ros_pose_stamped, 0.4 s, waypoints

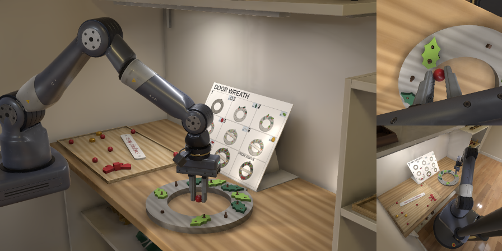R 402 -440 883, 0 1 -100, -62 78 1, 20. Base. Camera -245 -1414 1460, 51 80 -30, 84 -54 -3
pose: {position: {x: 0.4025, y: -0.4404, z: 0.8833}, orientation: {x: -0.329, y: 0.944, z: 0.004, w: 0.001}}
gripper: {position: 0.0201}
base: {forward: 0.0000, left: 0.0000, turn_left: 0.000}

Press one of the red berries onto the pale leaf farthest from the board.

pose: {position: {x: 0.4051, y: -0.4616, z: 0.8677}, orientation: {x: -0.320, y: 0.947, z: 0.000, w: 0.001}}
gripper: {position: 0.0101}
base: {forward: 0.0001, left: 0.0000, turn_left: 0.000}
